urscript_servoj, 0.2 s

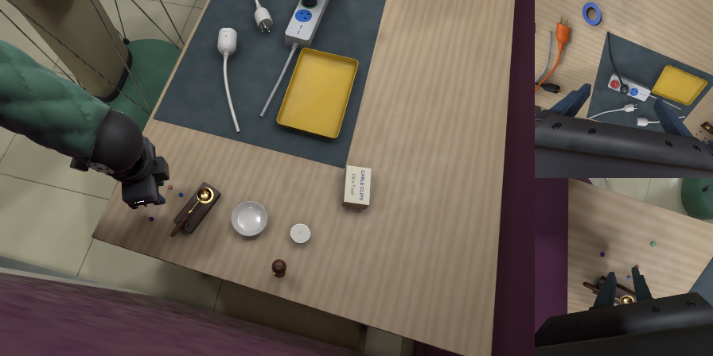R joints -16 134 -31 116 127 -34 158, 504 -682 55, -1 0 -100, -36 93 0, 28. L joints 94 14 -78 83 -88 103 -111, 813 -108 279, 0 0 -100, 0 -100 0, 110. Torso joints 577. Camera 774 -863 691, -9 36 -93, 98 18 -3
servoj([-0.2874, 2.3447, -0.5442, 2.0231, 2.2235, -0.5910, 2.7566]) # right
rq_move(190) # right
servoj([1.6430, 0.2416, -1.3620, 1.4406, -1.5322, 1.8023, -1.9314]) # left
rq_move(0) # left
set_torso([0.577])

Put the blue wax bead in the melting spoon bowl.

servoj([-0.3529, 2.3984, -0.5250, 2.0116, 2.3337, -0.5436, 2.9624]) # right
